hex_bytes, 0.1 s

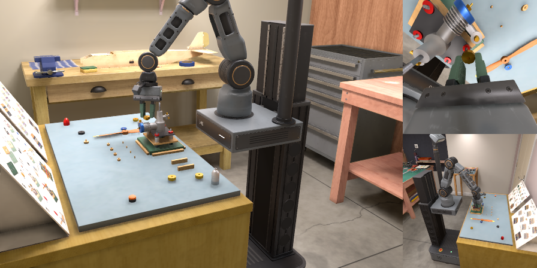R -188 428 1367, -2 98 -17, -100 -1 8, 23. Base. Camera 550, 1 34 94, 100 -2 0

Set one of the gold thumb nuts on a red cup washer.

8027FC808800800800FED800800800
